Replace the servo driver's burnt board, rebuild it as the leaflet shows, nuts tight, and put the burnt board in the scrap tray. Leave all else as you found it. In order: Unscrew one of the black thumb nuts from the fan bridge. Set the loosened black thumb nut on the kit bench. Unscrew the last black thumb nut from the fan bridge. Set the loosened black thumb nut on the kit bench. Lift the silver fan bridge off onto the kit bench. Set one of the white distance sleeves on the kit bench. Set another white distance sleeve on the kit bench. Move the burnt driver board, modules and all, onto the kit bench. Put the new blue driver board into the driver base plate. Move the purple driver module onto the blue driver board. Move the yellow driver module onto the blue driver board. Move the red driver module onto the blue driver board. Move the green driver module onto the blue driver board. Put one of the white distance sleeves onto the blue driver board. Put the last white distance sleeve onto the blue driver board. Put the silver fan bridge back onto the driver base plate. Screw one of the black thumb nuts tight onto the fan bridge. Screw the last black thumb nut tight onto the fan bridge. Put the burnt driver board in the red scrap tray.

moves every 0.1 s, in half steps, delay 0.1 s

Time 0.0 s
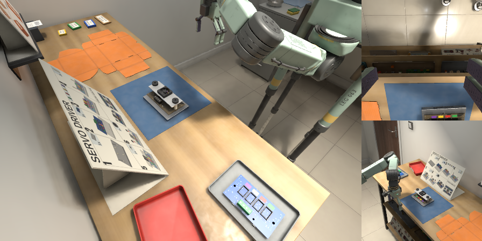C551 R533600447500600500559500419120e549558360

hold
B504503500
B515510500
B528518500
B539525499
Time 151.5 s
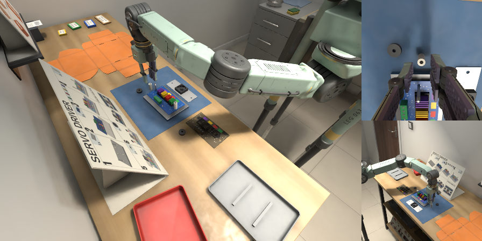C551 R469626409501600500577500564026e530572344

hold
R498518500
R498534500
R500542500
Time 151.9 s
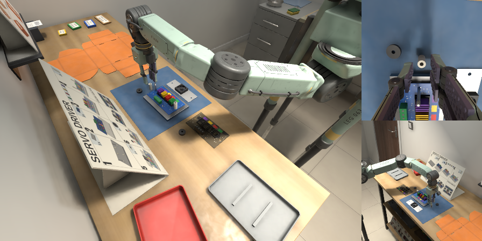C551 R468629409500600500577500564026e529574343

R500536500
R500520500
hold
hold
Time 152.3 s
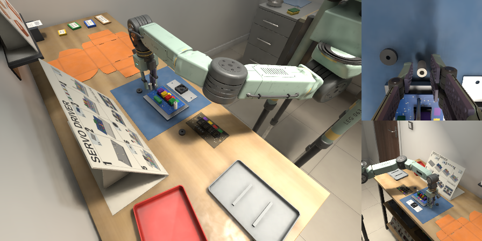C551 R468634409500600500577500564026e529576343

R500500500500500500482
hold
hold
hold
hold
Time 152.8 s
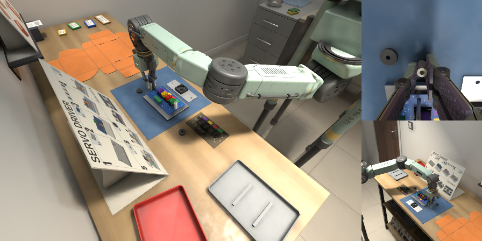C551 R468634409500600500577500564011e529576343

hold
hold
hold
R500492500
R500480500500498500500
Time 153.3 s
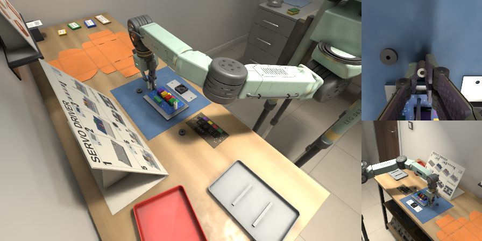C551 R468634409500600500577500564011e529576343

R500456500500492500500
R502434498500482502500
R508416490500462502500
R516416478500444500500
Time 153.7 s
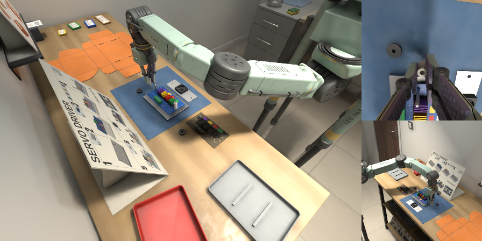C551 R469623409499600500570501572011e531569343

R526442462500440500500
R534478450500446498500
R526508458500462498500
R514522478500482500500
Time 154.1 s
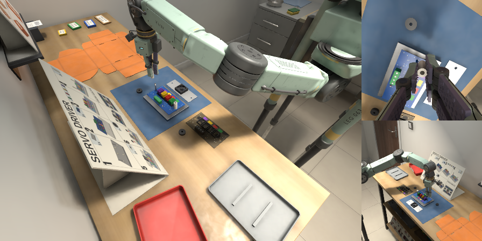C551 R474613402500600500537500593011e535563336

R506520492
R502508498500498498500
hold
R500500500
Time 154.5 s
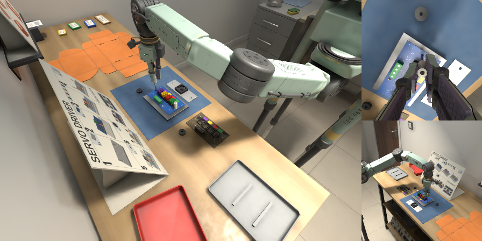C551 R476616399500600500529500596011e536564332

hold
R498502500
R498504500
R500508500
R500510500
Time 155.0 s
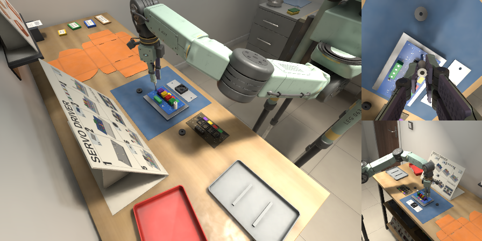C551 R476617399500600500529500596011e536565332

R500510500
R500510500
R500510500
R500510500
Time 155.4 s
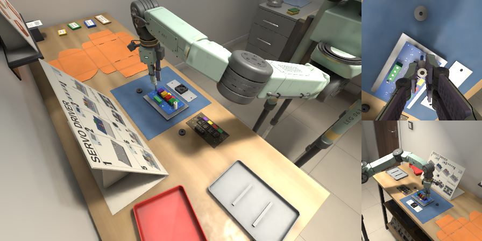C551 R476619399500600500529500596011e536565332

R500510500
R500512500
R500510500
R500510500
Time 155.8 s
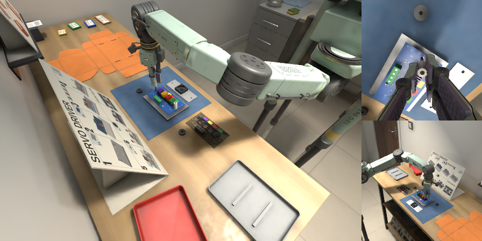C551 R476621399500600500529500596011e535567331

R500510500
R500510500
R500510500
R500510500
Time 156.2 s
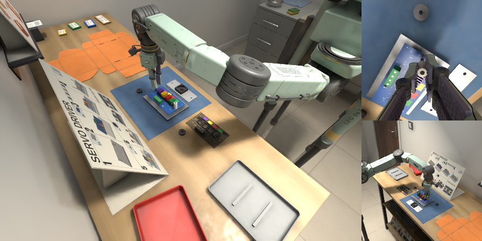C551 R476623399500600500529500596011e535567331

R500510500
R500510500
R500512500
R500512500
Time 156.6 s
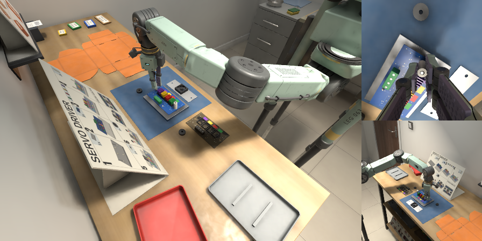C551 R476625399500600500529500596011e535568331

R500510500
R500508500
R500506500
hold
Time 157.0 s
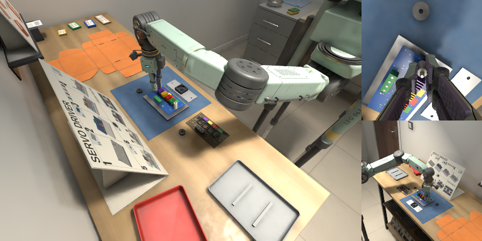C551 R476628399500600500529500596011e535569330

hold
R500502500500500500515
hold
hold
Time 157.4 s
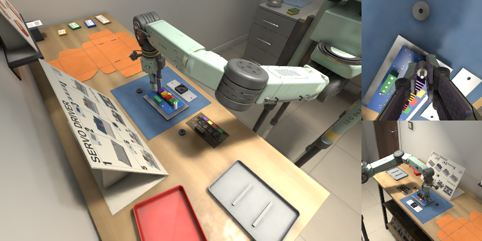C551 R476628399500600500529500596018e535570330

hold
hold
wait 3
R500484500500500500529
R504470500500496500500
